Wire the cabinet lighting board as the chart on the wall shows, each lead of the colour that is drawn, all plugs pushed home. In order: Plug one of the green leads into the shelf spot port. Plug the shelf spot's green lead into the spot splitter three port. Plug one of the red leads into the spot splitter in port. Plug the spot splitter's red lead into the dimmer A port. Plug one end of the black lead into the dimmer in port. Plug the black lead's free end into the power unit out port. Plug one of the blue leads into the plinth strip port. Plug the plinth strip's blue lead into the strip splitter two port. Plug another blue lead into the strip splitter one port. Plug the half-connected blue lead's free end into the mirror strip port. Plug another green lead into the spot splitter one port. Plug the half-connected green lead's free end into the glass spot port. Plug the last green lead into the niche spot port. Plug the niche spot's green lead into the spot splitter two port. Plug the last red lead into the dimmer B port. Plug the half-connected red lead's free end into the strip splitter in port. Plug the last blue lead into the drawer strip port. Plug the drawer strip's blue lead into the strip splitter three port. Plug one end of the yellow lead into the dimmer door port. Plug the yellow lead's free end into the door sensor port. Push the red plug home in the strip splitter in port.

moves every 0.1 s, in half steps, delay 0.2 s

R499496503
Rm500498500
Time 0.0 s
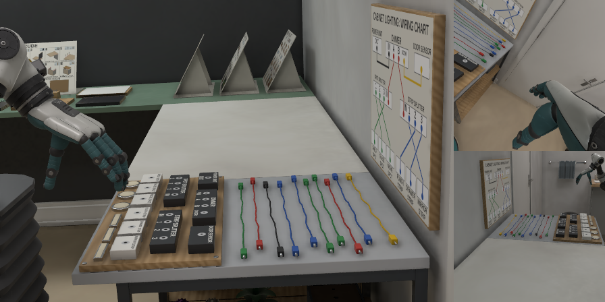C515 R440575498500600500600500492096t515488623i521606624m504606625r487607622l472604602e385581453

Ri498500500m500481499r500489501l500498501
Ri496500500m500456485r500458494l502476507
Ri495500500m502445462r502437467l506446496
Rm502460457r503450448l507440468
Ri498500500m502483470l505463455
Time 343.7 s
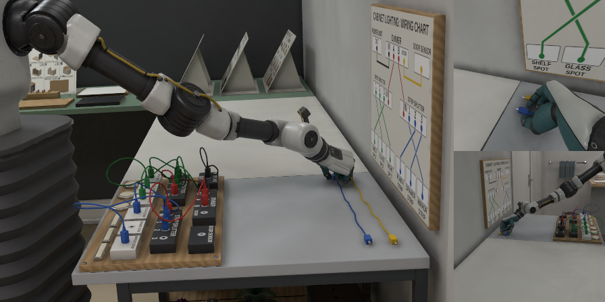C515 R567633675501579562600500499010t516529624i515564625m506543574r490540566l479539560e471570614

Ri500496500
Rt499504500i500496500
Rt499504500i501496500
Rt499505500i501495500
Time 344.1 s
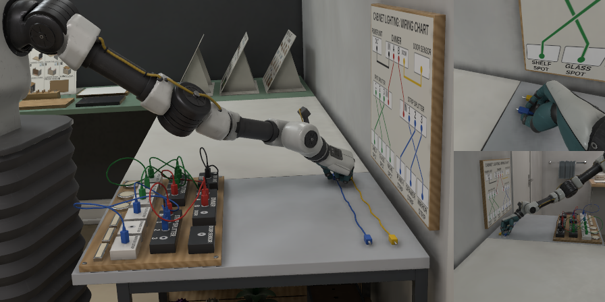C515 R567633675501579562600500499004t516532624i516560625m506544574r490540566l479539560e471570614

Rt499505498i501496498m500500499l500500499
Rt499510496i501491496m500500497r500500498l501501498
R496496499t500514495i502487495r500500497l501500497
R494482496m500500497r500500497l501500497
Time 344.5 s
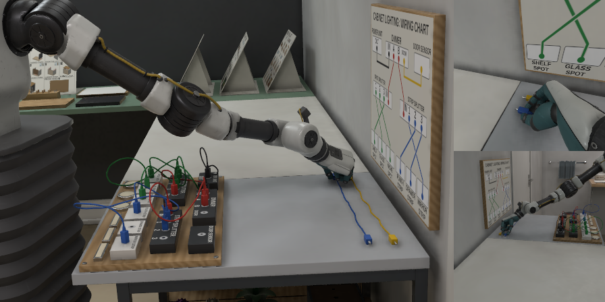C515 R567633675501579562600500499002t517533625i516558625m506544574r490540566l479539559e471570614

R494464489499498498500m500500497r500500497
R491432486492490496500t500511496i501490496m500500497r500500497l501500497
R485408486483478495500t501512496i502488495m500500497r500500497
R471394496470466494500t501513496i502487495m500500497r500500497l500500498
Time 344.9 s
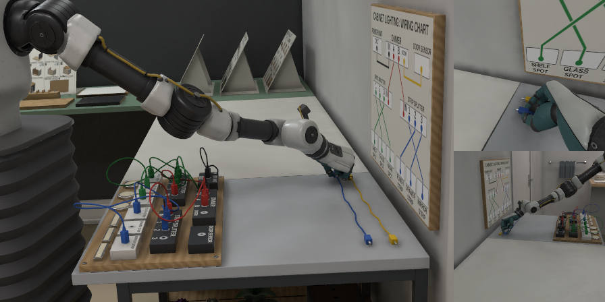C515 R567630674501579561600499500001t516534624i516557625m506544570r490540562l479539556e471570610

R460398506458458489500m500500497r500501497l500500498
R450408516448456486500m500500497l500501498
R443422518445456483500
R430438518446458481500m500500497r499501499l500501499
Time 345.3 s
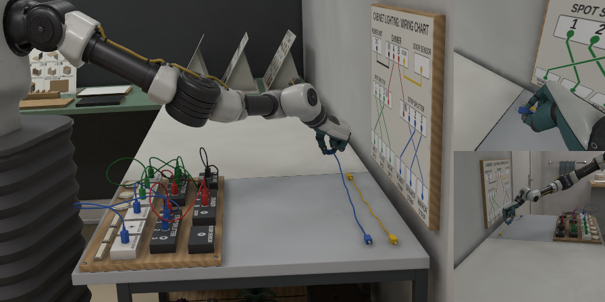C515 R561613673494590542597496522001t516534624i516557625m506544566r491540558l479539553e477561596

R417452517447458476500
R405468515451458475500
R397478513454456472500m500501499r500501499l500501499
R383488512457454469500
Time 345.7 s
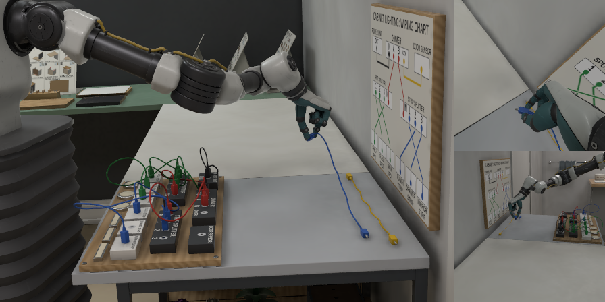C515 R549603675501600508587495549001t516534624i516557625m506544563r490541557l479540552e480554592

R374494511461452467500
R367494507468450469500t502513496r500502499l500501500
R369492506475452473500
R381488506484462478500
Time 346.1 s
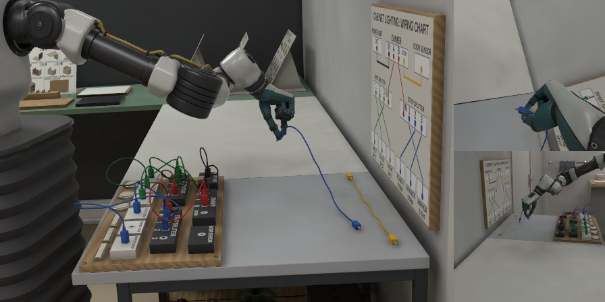C515 R528601676523596484568496573002t516534624i516557625m507545562r490542556l478541551e479556588

R405486506488472485500
R443488506493484492500
R476492504497494497500
Rt500509497i501492497
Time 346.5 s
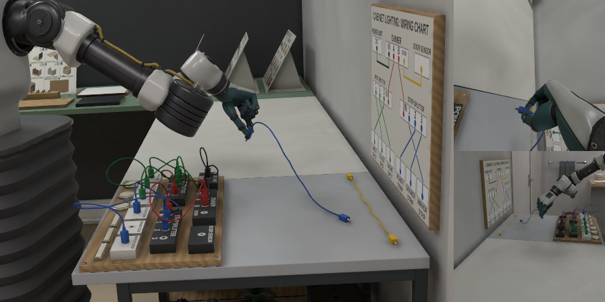C515 R508598677540590482548496588002t517534624i516557625m507545562r490543556l478542551e473564585

Rt500505499i500496499m500500501
Rr500499501l501499501
Rm500499502
R496498501i501494498r500499502
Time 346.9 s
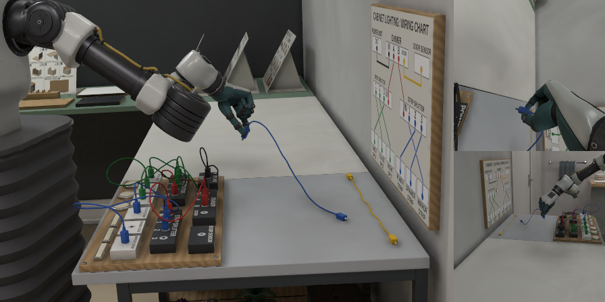C515 R507598677541589482547496588003t516534624i516558625m507545563r490543556l478542551e471566585

R497500503
hold
hold
R499498503
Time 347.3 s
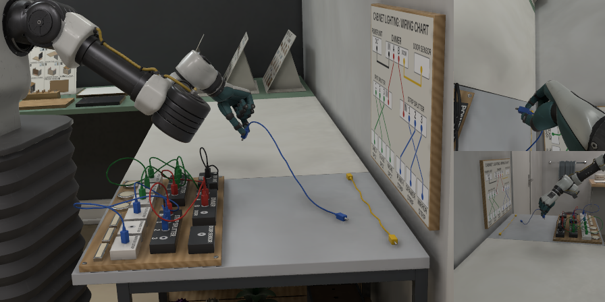C515 R506598677541590482547496588002t516534624i516558625m507544564r490542558l479541552e471567585

hold
hold
hold
hold
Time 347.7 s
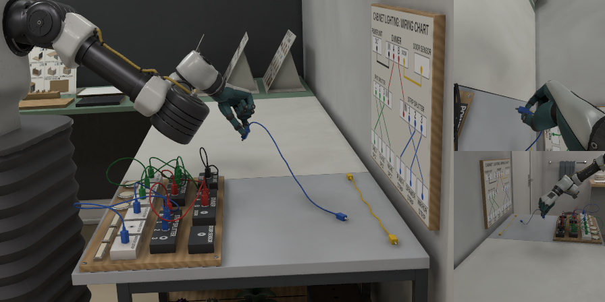C515 R507599678541590482547496588002t516534624i516558625m507544564r490542558l479541552e471568586

B498500497
B492501487
B483501472
B475502458
B467504446
B461505435
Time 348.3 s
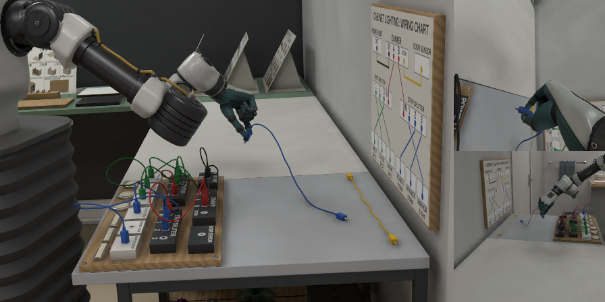C515 R508599670540590480551497586002t516534624i516558625m507544564r490542558l479541552e468568578

B457506428
B455506425
B454506423
B456506426
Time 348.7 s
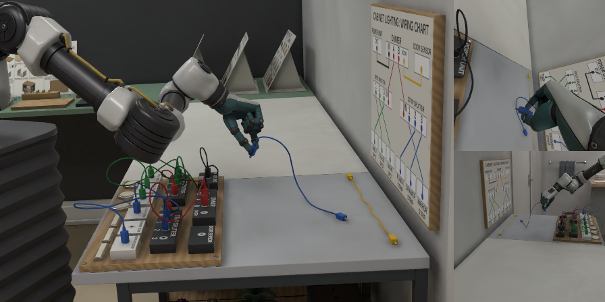C515 R509598627536590474565496576002t516534624i516558625m507544564r490542558l479541552e455567545

B459505431
B464504441
B471503451
B479503465
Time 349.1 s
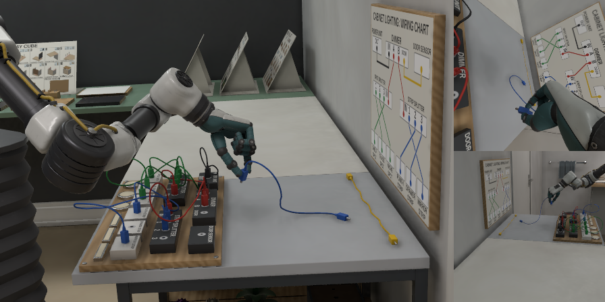C515 R501598579529590467580496560002t516534624i516558625m507544564r490542558l479541552e430568511

B489501480
hold
hold
hold
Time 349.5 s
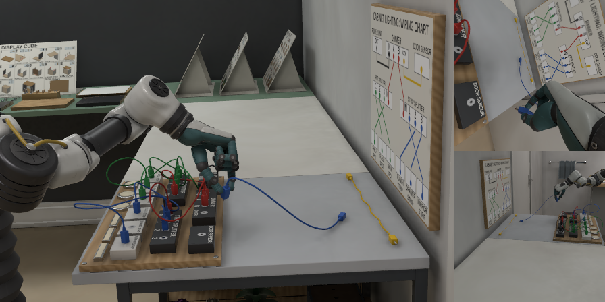C515 R493598554526590464586496551002t516534624i516558625m507544564r490542558l479541552e415568495

hold
hold
hold
hold
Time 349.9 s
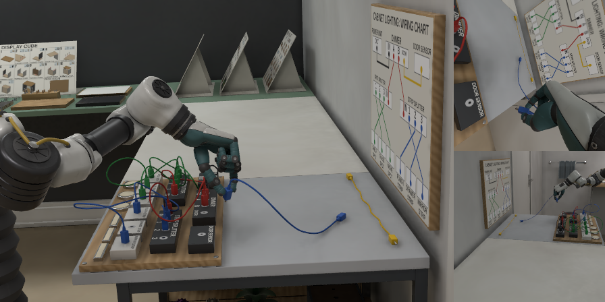C515 R494599555525590463586497551002t516534624i516558625m507544564r490542558l479541552e415568494

hold
hold
hold
hold
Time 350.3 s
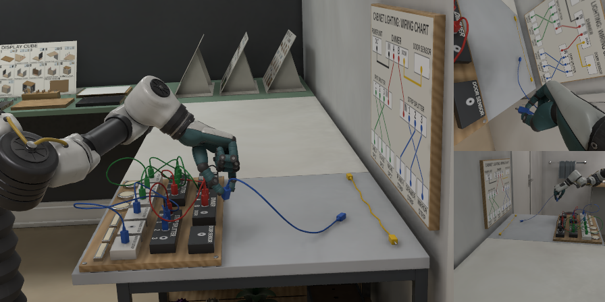C515 R494598555525590464586496551002t516534624i516558625m507544564r490542558l479541552e415568494

hold
R499498503e495502504
Re487504511
R499498503e478504516
Re473502520
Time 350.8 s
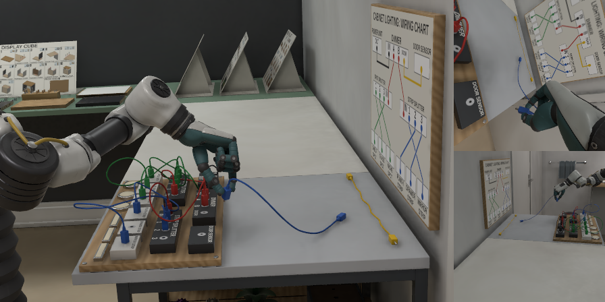C515 R494599555525590463586496551002t516534624i516558625m507544564r490542558l479541552e415568495

Rt502506498m500500501l500500501e471498521
Re473494520
Re476490517
Re479488514
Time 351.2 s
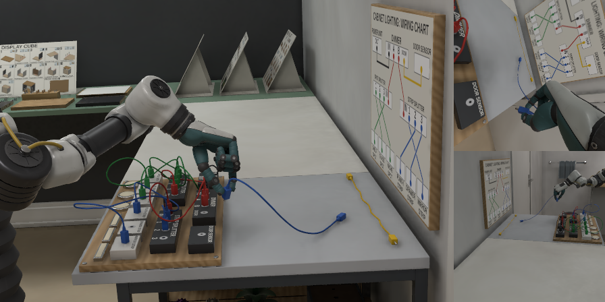C515 R494598555525590463586497551002t517534624i516558625m507544565r490542558l479541552e411569499

R499498503e484488510
Rt500505499e491490505
hold
hold
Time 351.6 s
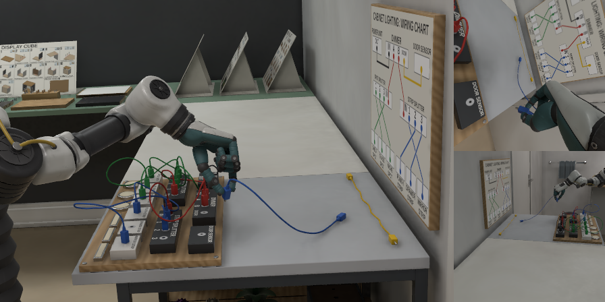C515 R494598555525590463586497551002t518534624i516558625m507544565r490542558l478541553e407567502

hold
hold
hold
R497492503500498500500
